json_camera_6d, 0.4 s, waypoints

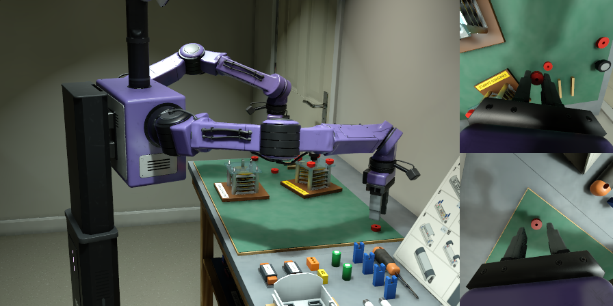R 402 161 1525, -1 95 30, -53 25 -81, 42. L 153 -17 1918, -1 95 31, 18 -30 94, 24. Base. Camera 673, 2 -95 -30
{"right": {"position": [0.402, 0.161, 1.525], "rotation": [0.848, 0.168, -0.503, -0.530, 0.248, -0.811], "gripper": 0.042}, "left": {"position": [0.153, -0.017, 1.918], "rotation": [-0.984, -0.069, 0.166, 0.179, -0.300, 0.937], "gripper": 0.024}, "base": [0.000, 0.000, 0.000]}

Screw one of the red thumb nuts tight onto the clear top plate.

{"right": {"position": [0.402, 0.161, 1.525], "rotation": [0.848, 0.167, -0.503, -0.530, 0.248, -0.811], "gripper": 0.042}, "left": {"position": [0.108, -0.018, 1.849], "rotation": [-0.838, 0.152, -0.524, -0.546, -0.264, 0.796], "gripper": 0.013}, "base": [0.000, 0.000, 0.000]}
